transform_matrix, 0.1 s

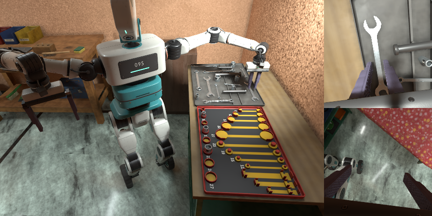R 299 -411 258, 0 0 -100, 0 -100 0, 128. L 257 711 41, 0 0 -100, -49 -87 0, 28. Base. Camera 1028 -267 787, -72 30 -63, 43 90 -5
right matrix: 1.000 0.000 0.001 0.299 0.000 -1.000 -0.001 -0.411 0.001 0.001 -1.000 0.258; gripper: 0.128
left matrix: 0.873 -0.489 -0.001 0.257 -0.489 -0.873 0.002 0.711 -0.002 -0.001 -1.000 0.041; gripper: 0.028
base: 0.000 0.000 0.000

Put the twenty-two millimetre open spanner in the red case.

left matrix: 0.873 -0.488 0.001 0.257 -0.488 -0.873 0.003 0.711 -0.001 -0.003 -1.000 0.024
